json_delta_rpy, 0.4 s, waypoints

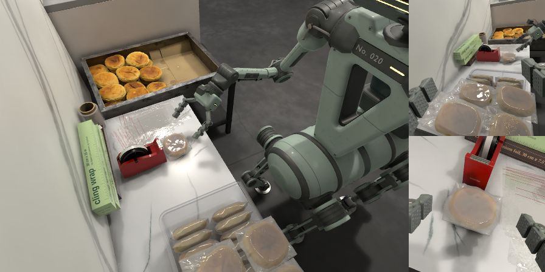R 538 -272 86, 80 17 -58, 21 -98 -1, 116. L 540 328 303, 37 -92 -14, -92 -38 5, 116. Camera 689 259 729, -25 -56 -79, -90 43 -2

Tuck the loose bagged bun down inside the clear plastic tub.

{"right": {"position": {"x": 14.8, "y": 2.7, "z": -24.0}, "rotation": {"roll": -0.5, "pitch": 0.6, "yaw": 1.6}}, "left": {"position": {"x": -0.1, "y": 0.1, "z": 0.0}}}
